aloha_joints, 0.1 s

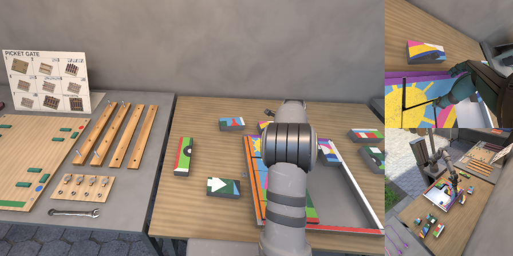R joints -5 40 -31 83 5 35 29, 573 -182 81, -9 9 -99, 67 -73 -13, 70, tips 13 -2 104, 18 80 106, 3 80 105. Torso joints 495. Base. Camera 21 164 669, 70 5 -71, 7 -100 0
[-0.095, 0.702, -0.534, 1.455, 0.094, 0.612, 0.509, 0.86, 0.013, -0.002, 0.104, 0.018, 0.080, 0.106, 0.003, 0.080, 0.105, 0.495, 0.000, 0.000, 0.000]

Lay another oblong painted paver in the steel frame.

[0.114, 0.743, -0.291, 1.328, 0.150, 0.534, 0.115, 0.86, 0.013, -0.002, 0.104, 0.018, 0.080, 0.105, 0.004, 0.080, 0.105, 0.495, 0.000, 0.000, 0.000]
